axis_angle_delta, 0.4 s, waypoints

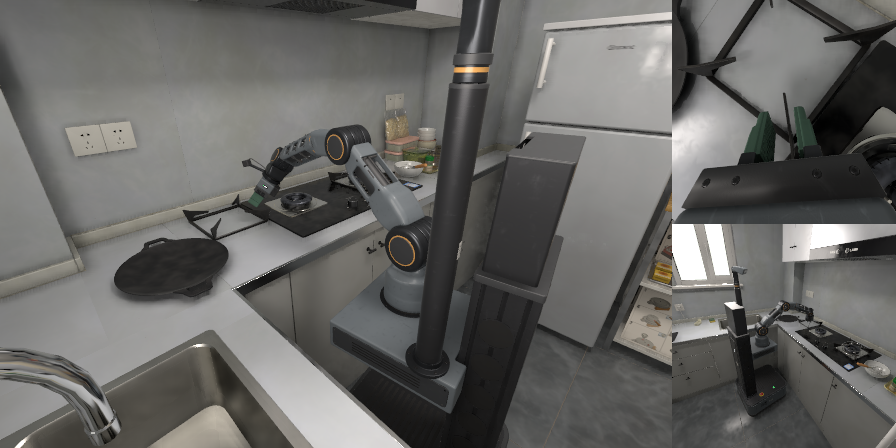R 706 -33 78, 49 38 -78, 61 -79 0, 26. Base. Camera -211 661 512, 55 -71 -44, -79 -61 -1

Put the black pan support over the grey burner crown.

position: 2.0 1.6 -5.1; rotation: 0.39 -0.01 0.92 0.5
